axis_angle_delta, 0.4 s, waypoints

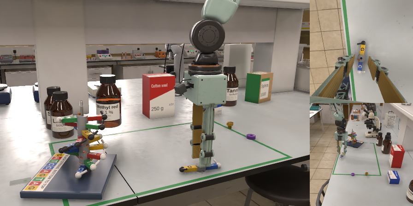R 642 -311 951, -1 0 -100, -21 -98 0, 49. Base. Camera 1090 321 1296, -41 -88 -24, -91 42 1

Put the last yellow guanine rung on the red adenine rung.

position: 0.0 0.0 -2.6; rotation: -0.51 -0.86 -0.09 0.2
base: 0.0 0.0 0.0
